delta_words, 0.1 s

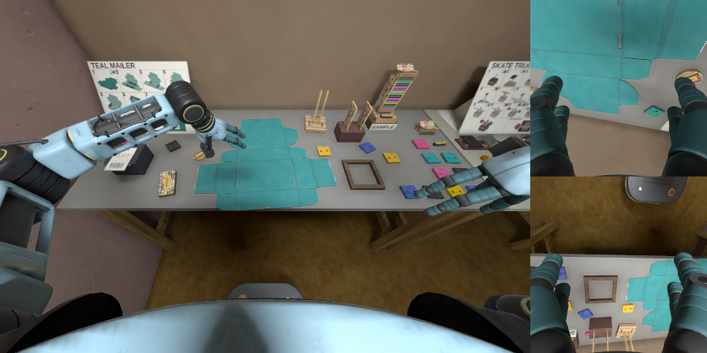R 377 313 165, -13 99 4, -99 -13 -9, 112, tips 19 -66 131, 19 66 131, -19 66 131, -19 -66 131. L -140 422 440, 14 91 38, -99 17 -3, 112, tips 19 66 131, 19 -66 131, -19 -66 131, -19 66 131. Base. Head 0 54. Camera 1407, 0 81 58, 100 0 0

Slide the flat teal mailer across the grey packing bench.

R left 105 down 8 away 65 tipaway 15 ccw 13 tipleft 28t500500500m500500500r500500500 L right 0i500500500m500500500r500500500 B500500500
